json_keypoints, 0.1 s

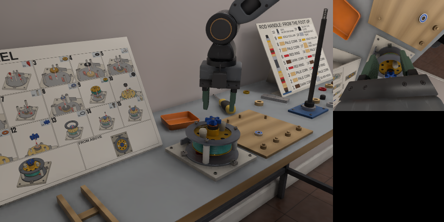R 488 200 861, 3 -4 -100, -83 -55 0, 53. Base. Camera 57 778 1119, 68 -63 -36, -68 -73 -1
{"arm": {"points": [484.1, 204.8, 981.0, 517.9, 220.0, 861.2, 457.2, 179.9, 861.1]}, "base": [0.0, 0.0, 0.000]}

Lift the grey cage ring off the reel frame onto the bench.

{"arm": {"points": [457.9, 253.7, 984.0, 491.3, 269.8, 864.2, 427.1, 235.6, 863.8]}}
